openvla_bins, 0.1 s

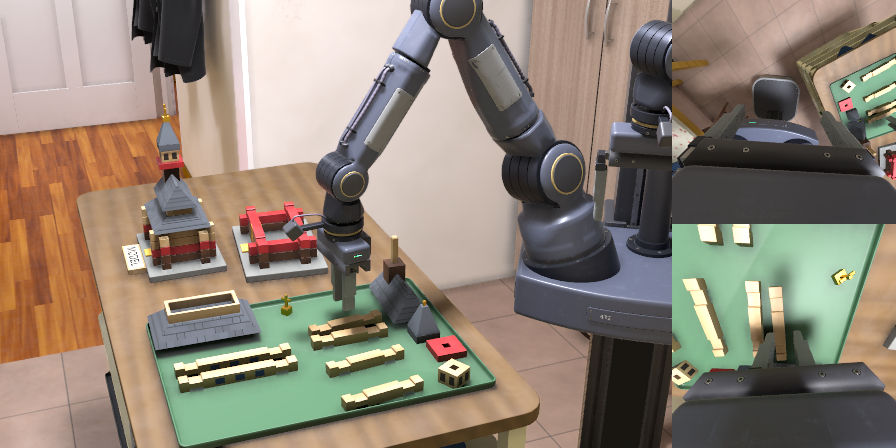R 13 126 1583, 2 91 42, -43 -38 82, 27. L 417 -13 1254, 2 91 42, -97 -9 23, 110. Base. Camera 838, -1 -91 -42

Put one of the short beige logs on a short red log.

128 132 129 128 129 129 62 128 128 128 128 128 128 255 128 128 128
